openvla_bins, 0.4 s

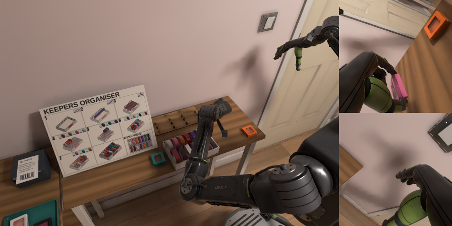R 544 -234 1032, 1 73 69, -54 -58 61, 96, tips 15 -12 123, 21 106 124, 4 106 125, -13 107 122, -28 104 102. L 242 9 1088, -6 23 97, -86 48 -17, 32, tips 15 -14 124, 15 -78 125, 7 -45 63, -10 -42 57, -22 -42 51. Base. Camera 1621, -1 -73 -69

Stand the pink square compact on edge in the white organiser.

128 128 128 128 128 128 255 128 128 128 128 128 128 128 128 128 128 128 128 128 128 128 119 135 96 106 129 73 45 128 128 128 128 128 128 128 128 128 128 128 128 128 128 128 128 128 128
